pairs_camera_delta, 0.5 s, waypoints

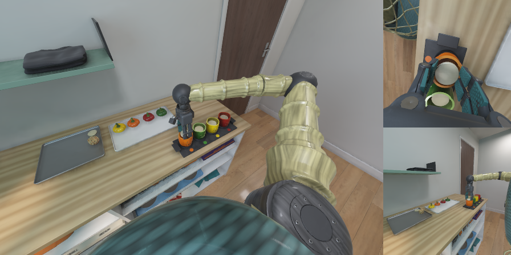R -37 23 698, 0 70 72, -48 -63 61, 50. Base. Head -29 45. Camera 1439, 0 -70 -71

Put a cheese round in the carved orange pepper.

position x=+1 y=+1 z=-1 rotation rx=+0.3 ry=+0.1 rz=-0.1 grip=+14 | base forward=+0 left=+0 turn_left=+0.0
